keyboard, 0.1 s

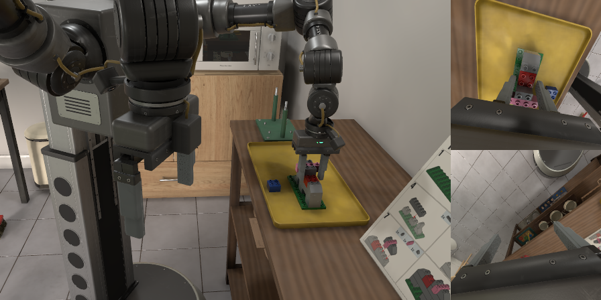R -67 282 411, 0 100 0, 38 0 92, 110. L 243 529 900, 0 100 1, -99 0 -10, 42. Base. Camera 603, 2 46 89, 100 -4 0

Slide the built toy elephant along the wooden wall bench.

L> f7
